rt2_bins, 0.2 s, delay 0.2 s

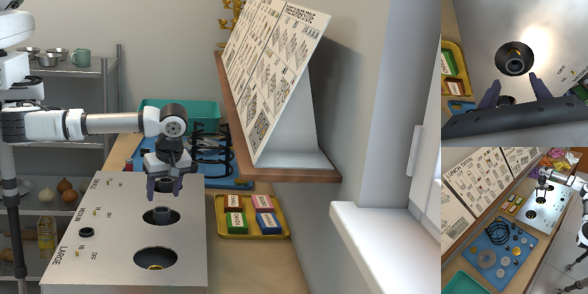R 691 -304 129, -12 26 -96, -90 -43 0, 60. Base. Camera 767 -1458 667, 5 94 -33, 100 -4 5

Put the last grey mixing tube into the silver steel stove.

0 135 163 130 120 125 128 116 128 128 128
